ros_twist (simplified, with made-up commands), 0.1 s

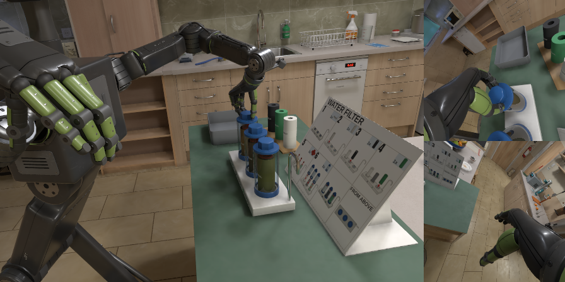R 309 -383 462, 0 0 -100, 100 0 0, 96, tips 15 -12 123, 21 106 124, 4 106 125, -13 107 122, -28 104 102. L 436 380 213, 1 -1 -100, 70 -72 1, 42, tips 16 -16 125, 24 -73 125, 7 -73 125, -10 -42 56, -22 -42 51. Base. Camera 543 -652 595, -21 88 -42, 98 19 -9

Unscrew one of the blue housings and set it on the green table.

right_twist: {linear: {x: 0.000, y: 0.000, z: 0.000}, angular: {x: 0.00, y: 0.00, z: 0.00}}
right_gripper: {position: 0.096}
right_thumb: {thumb_x: 0.000, thumb_y: 0.000, thumb_z: 0.000}
right_index: {index_x: 0.000, index_y: 0.000, index_z: 0.000}
right_middle: {middle_x: 0.000, middle_y: 0.000, middle_z: 0.000}
right_ring: {ring_x: 0.000, ring_y: 0.000, ring_z: 0.000}
right_little: {little_x: 0.000, little_y: 0.000, little_z: 0.000}
left_twist: {linear: {x: 0.002, y: 0.003, z: -0.003}, angular: {x: 0.00, y: 0.01, z: -1.00}}
left_gripper: {position: 0.051}
left_thumb: {thumb_x: -0.004, thumb_y: 0.034, thumb_z: 0.000}
left_index: {index_x: 0.000, index_y: -0.047, index_z: 0.001}
left_middle: {middle_x: 0.000, middle_y: -0.042, middle_z: 0.001}
left_ring: {ring_x: 0.001, ring_y: 0.010, ring_z: 0.012}
left_little: {little_x: 0.000, little_y: 0.000, little_z: 0.000}
cmd_vel: {linear: {x: 0.000, y: 0.000}, angular: {z: 0.00}}
